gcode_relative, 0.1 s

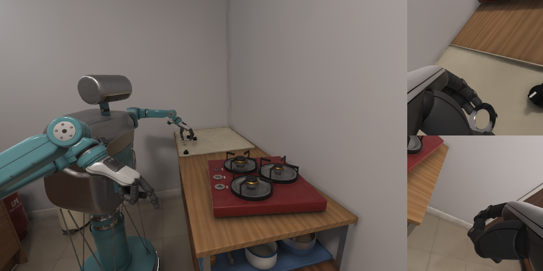R 403 -440 233, 0 0 -100, 99 -17 0, 0, tips 32 78 95, 29 110 121, 5 40 64. L 387 549 90, 0 1 -100, -100 7 0, 39, tips 15 -19 124, 21 -74 125, 4 -72 125. Base. Camera 626 -828 529, -7 95 -29, 100 6 -5

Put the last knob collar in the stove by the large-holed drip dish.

T2 G91 G1 X9.7 Y-20.4 Z3.5 A0.3 B-0.2 C-1.7 S24.3
